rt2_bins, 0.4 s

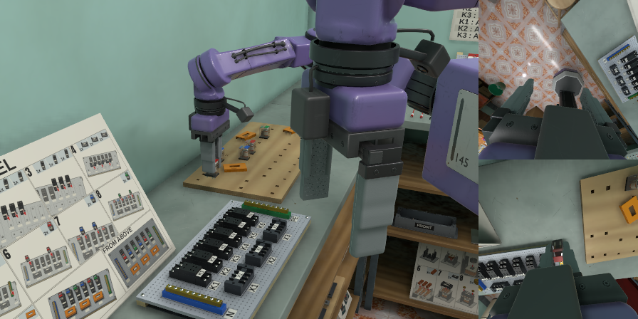R 512 -378 110, 0 -1 -100, -62 -78 1, 20. L 542 249 330, 0 0 -100, 0 -100 0, 94. Camera 743 604 549, -26 -88 -39, -96 29 1

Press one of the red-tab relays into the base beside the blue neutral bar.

0 155 199 128 128 128 127 255 128 128 128 128 128 128 0
